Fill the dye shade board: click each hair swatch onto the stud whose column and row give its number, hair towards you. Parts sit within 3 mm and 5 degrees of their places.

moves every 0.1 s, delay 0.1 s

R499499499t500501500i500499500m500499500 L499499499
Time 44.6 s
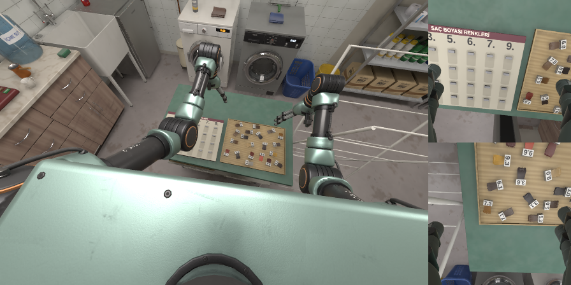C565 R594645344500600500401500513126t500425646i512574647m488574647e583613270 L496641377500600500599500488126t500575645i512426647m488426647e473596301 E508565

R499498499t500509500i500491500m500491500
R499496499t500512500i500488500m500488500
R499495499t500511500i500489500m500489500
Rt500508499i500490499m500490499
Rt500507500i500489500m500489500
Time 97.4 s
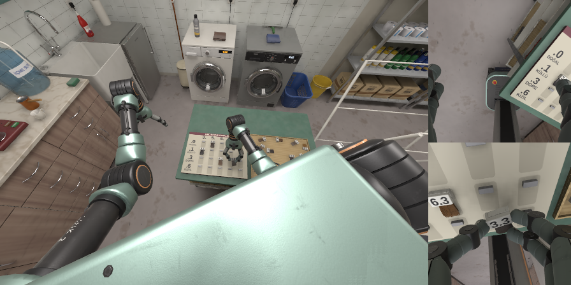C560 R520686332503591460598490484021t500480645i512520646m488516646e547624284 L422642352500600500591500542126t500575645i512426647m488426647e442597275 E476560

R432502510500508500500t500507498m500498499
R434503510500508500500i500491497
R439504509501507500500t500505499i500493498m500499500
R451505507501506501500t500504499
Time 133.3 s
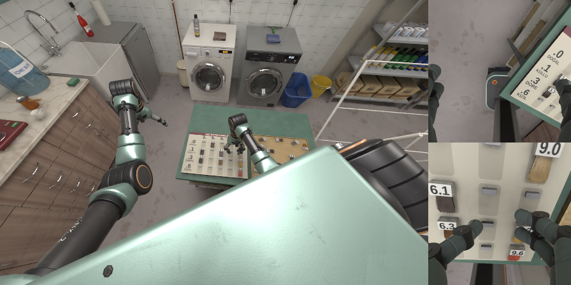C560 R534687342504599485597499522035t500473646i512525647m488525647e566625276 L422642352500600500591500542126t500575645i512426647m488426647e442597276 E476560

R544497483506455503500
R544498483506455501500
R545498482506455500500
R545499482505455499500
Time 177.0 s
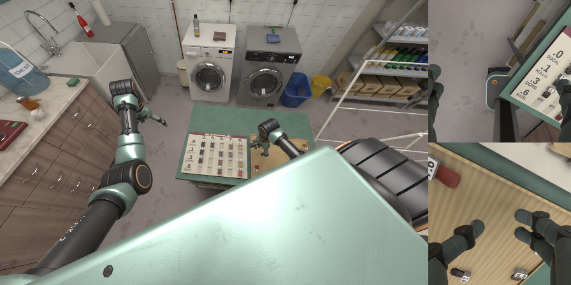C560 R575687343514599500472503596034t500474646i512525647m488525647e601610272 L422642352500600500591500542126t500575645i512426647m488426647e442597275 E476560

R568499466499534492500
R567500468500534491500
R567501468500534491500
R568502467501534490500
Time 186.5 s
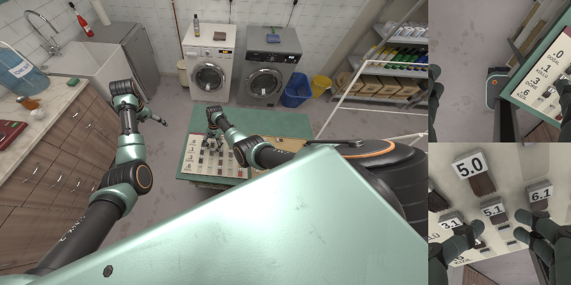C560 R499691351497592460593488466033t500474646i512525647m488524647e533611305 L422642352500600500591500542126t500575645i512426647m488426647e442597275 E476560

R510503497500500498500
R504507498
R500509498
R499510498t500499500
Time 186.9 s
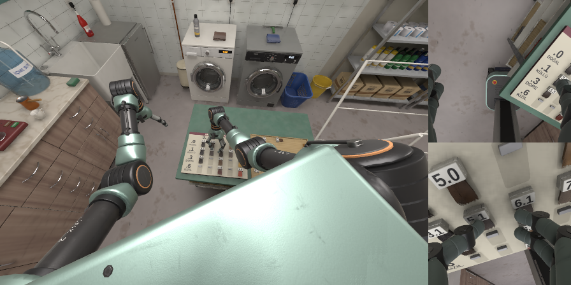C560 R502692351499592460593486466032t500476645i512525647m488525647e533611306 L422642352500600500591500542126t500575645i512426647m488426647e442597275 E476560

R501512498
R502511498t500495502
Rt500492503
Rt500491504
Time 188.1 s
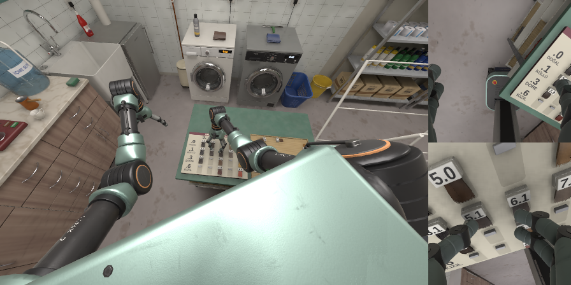C560 R506689348499593463592487464042t500465648i512525647m488525647e538616298 L422642351500600500591500542126t500575645i512426647m488426647e442597274 E476560

R542492474508502499500t500508498
R549493471509502498500
R555495469510503498500
R557498468510504498500t500502499
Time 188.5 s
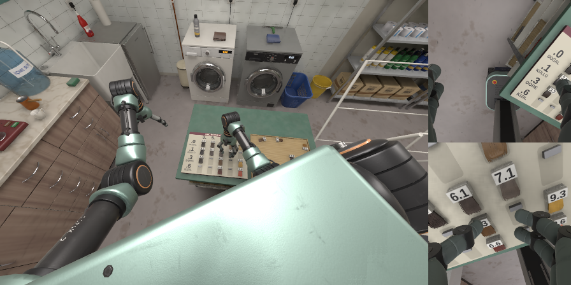C560 R524687338499597475591490459035t500473646i512525647m488525647e556625280 L422642352500600500591500542126t500575645i512426647m488426647e442597275 E476560

R560500467511504499500
R560502466511503499500
R558503466511503499500
R553505469510503499500
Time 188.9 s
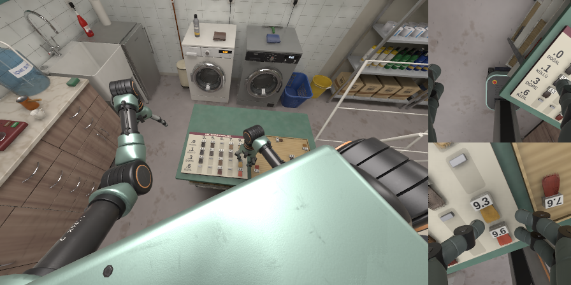C560 R549688326500600491588495454034t500474645i512525647m488525647e587620261 L422642352500600500591500542126t500575645i512426647m488426647e442597276 E476560

R543506475508502500500
R527506484506501500500
R515504490503501500500
hold
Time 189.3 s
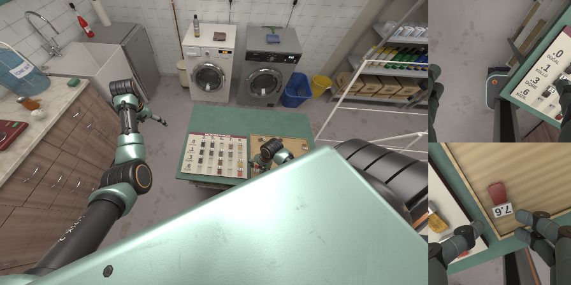C560 R562690319500600500587500451034t500474645i512525647m488525647e603609255 L422642352500600500591500542126t500575645i512426647m488426647e441597276 E476560

hold
hold
hold
hold
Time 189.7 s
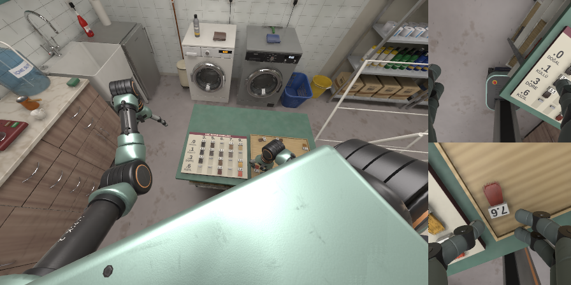C560 R562690318500600499587500451034t500474645i512525647m488525647e604608255 L422642352500600500591500542126t500575645i512426647m488426647e442597276 E476560

hold
R500500499
hold
hold
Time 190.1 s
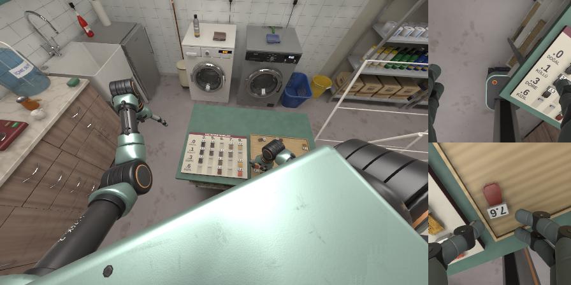C560 R563691318500600499587500451034t500474645i512525647m488525647e604609255 L422642352500600500591500542126t500575645i512426647m488426647e442597276 E476560

hold
R499505499
R499511499501500499500
R499513499
R499512499
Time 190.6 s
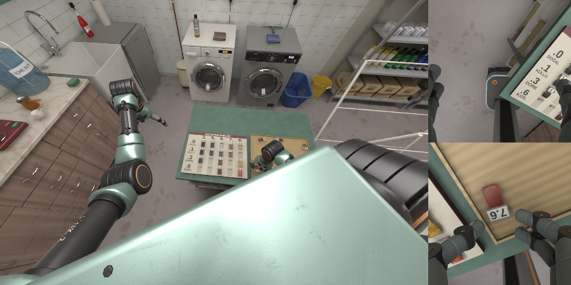C560 R562694318501600500587499451034t500474645i512525647m488525647e601611254 L422642352500600500591500542126t500575645i512426647m488426647e441597276 E476560

R499509499
R500506499
R502503499
R505501498
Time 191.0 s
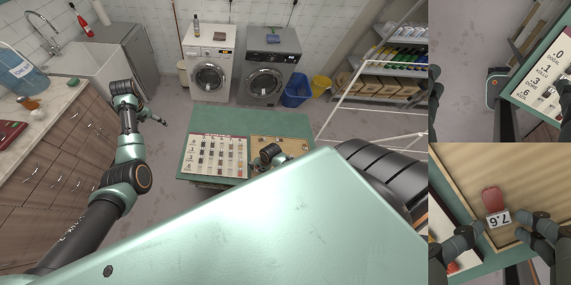C560 R562697319501600500587499451034t500474645i512525647m488525647e599612253 L422642352500600500591500542126t500575645i512426647m488426647e442597276 E476560

R507499496
R507499496
hold
R500501499
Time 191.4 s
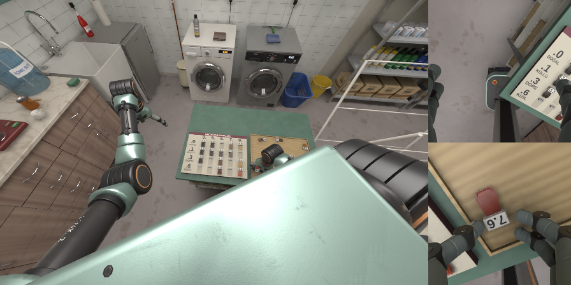C560 R565698318501600500587499451034t500474645i512525647m488525647e601610253 L422642352500600500591500542126t500575645i512426647m488426647e441597276 E476560

R498502499
R498502500
R498501500
R499500499
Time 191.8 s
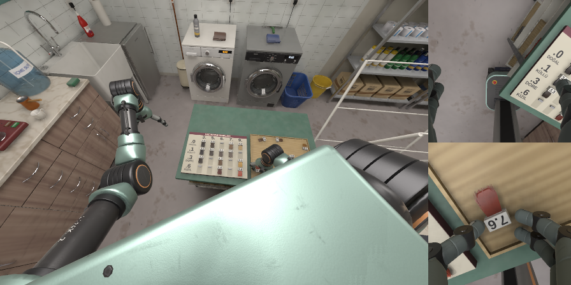C560 R565699318501600500587499451034t500474645i512525647m488525647e600611253 L422642352500600500591500542126t500575645i512426647m488426647e442597276 E476560

hold
hold
Rt500504500i500496500m500496500
Ri500495500m500495500
Rt500504500i500495500m500495500
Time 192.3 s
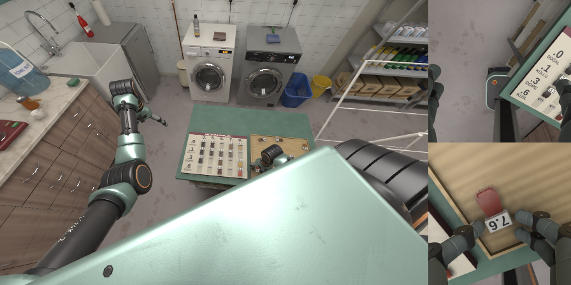C560 R564699318501600500587499451031t500476645i512524647m488523647e600611253 L422642352500600500591500542126t500575645i512426647m488426647e441597276 E476560

Rt500504500i500495500m500495500
Rt500503499i500498499m500497499
Rt500510497i500493498m500493498
R500497499t500516494i500488496m500489496
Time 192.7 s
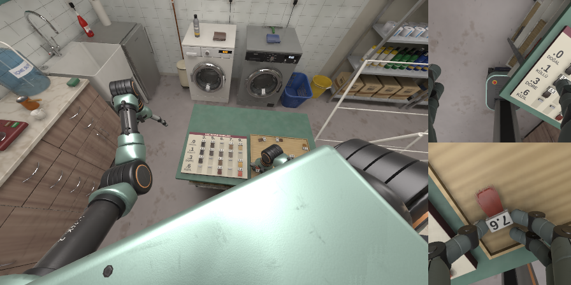C560 R565699318501600500587499451024t500479645i512521647m488518647e600611253 L422642352500600500591500542126t500575645i512426647m488426647e442597276 E476560

R499489499i500487496
R499479499t500512496i500485496
R499477499500497500500t500508497i500487496m500498500
R497479499500494500500t500505499i500488497m500501501
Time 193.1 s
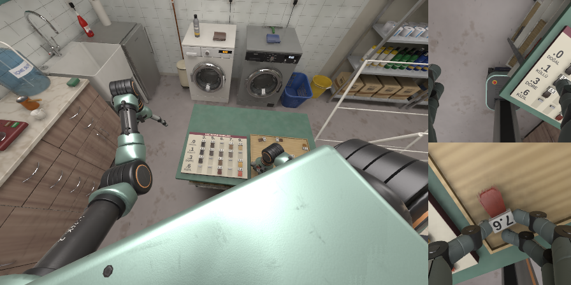C560 R564694318501600500587499451014t500484644i512522647m488508643e604608254 L422642352500600500591500542126t500575645i512426647m488426647e442597276 E476560

R493486500500485500500t500503500i500489497m500503502
R489491500500476500500t500502500i500491498m500504502
R485494501500468500500t500502500i500492498m500505502
R483494501500462500500t500501499i500494498m500505501
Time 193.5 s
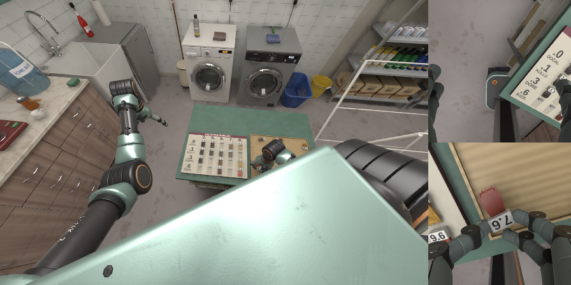C560 R561689319501600500597499475017t500482645i512521647m488511645e603610254 L422642352500600500591500542126t500575645i512426647m488426647e441597276 E476560

R481495501500460500500i500495499
R481496502500459500500t500501500m500503501
R482497501500460500500t500501500i500495499
R482497501500460501500t500504499i500494498m500499500
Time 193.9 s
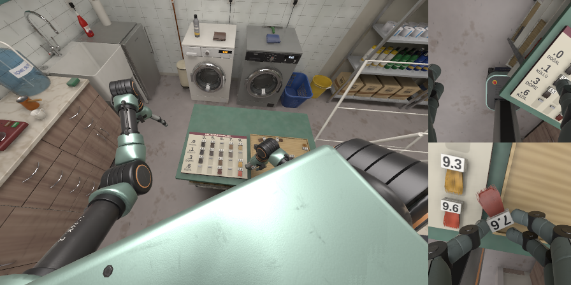C560 R554687320501600501595499531021t500480646i512521647m488515646e595615253 L422642352500600500591500542126t500575645i512426647m488426647e442597276 E476560

R482497501501460501500m500499499
R482498502501460500500
R481499501500459500500t500504499i500495499
R481499501500459500500
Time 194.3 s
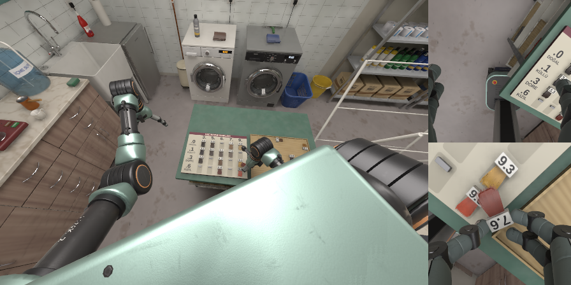C560 R548687320499600501569499573020t500480646i512520647m488515645e588618252 L422642352500600500591500542126t500575645i512426647m488426647e442597276 E476560

R482499501500459500500i500494499
R482499501500459500500i500493498
R482500500500460500500i500494498
R483501500500461500500m500500501
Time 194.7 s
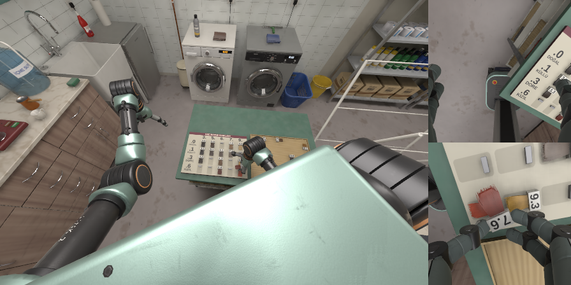C560 R539687321499600500510500600020t500480646i512520647m488515645e576623251 L422642352500600500591500542126t500575645i512426647m488426647e442597276 E476560

R483501500500460500500
R482501500500459501500t500503499i500495499
R482502501500460501500
R483503501500461500500t500502499i500496499m500501500
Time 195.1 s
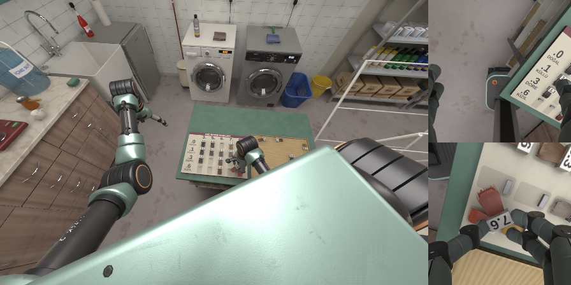C560 R532688322498600499454500589020t500480646i512520647m488515646e567625251 L422642352500600500591500542126t500575645i512426647m488426647e442597276 E476560

R484504501500463500500
R486504500500465500500i500496499
R490503500500475500500
R493503499500484500500t500503499i500495498
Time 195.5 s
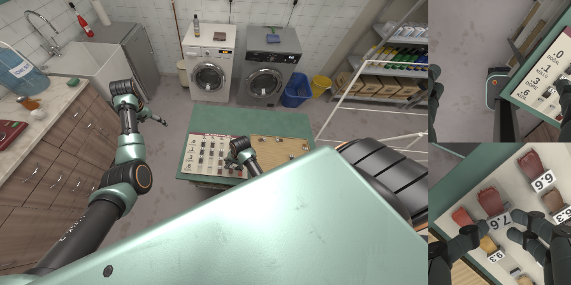C560 R526690322499600498417500555021t500480645i512520647m488516646e559626251 L422642352500600500591500542126t500575645i512426647m488426647e442597276 E476560

R497501499500493500500t500504499i500494498m500499500
hold
hold
hold
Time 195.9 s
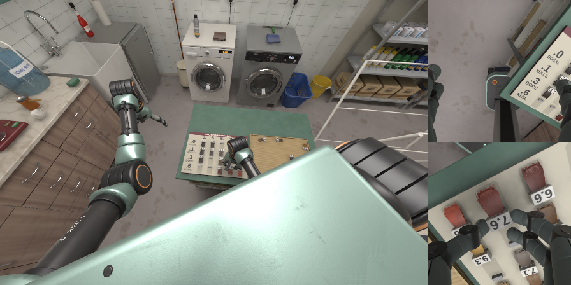C560 R524690323499600498412500547020t500480645i512520647m488515646e558626251 L422642352500600500591500542126t500575645i512426647m488426647e442597276 E476560

R501505500498500501500
R501509500496499502500i500495499
R501510500
R501509500499500501500t500503499
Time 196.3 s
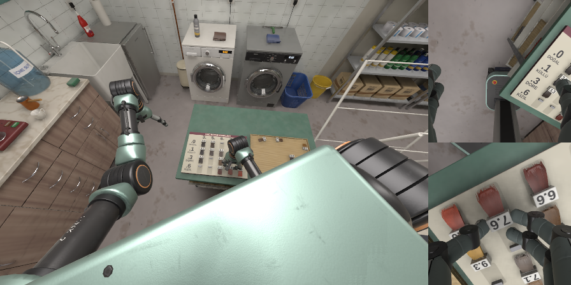C560 R525693323497600494411500546020t500480645i512520647m488515646e559627254 L422643352500600500591500542126t500575645i512426647m488426647e442597276 E476560

R501508499
R500506499i500495499m500501500
hold
Rt500502500
